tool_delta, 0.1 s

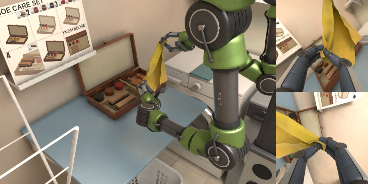R 116 540 1144, -81 27 52, -14 -95 27, 0, tips 0 -3 143, 12 1 147, -12 1 146. L 25 691 1015, -23 -14 96, 70 66 26, 0, tips 0 8 146, 12 -3 148, -12 -4 147. Base. Camera 1815, 0 59 81, 100 1 0

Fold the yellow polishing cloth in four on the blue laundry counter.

R499476490502512499500t500525483i500476484m500478486 L497487478490492517500t500481490i500516492m500514493 B500500500
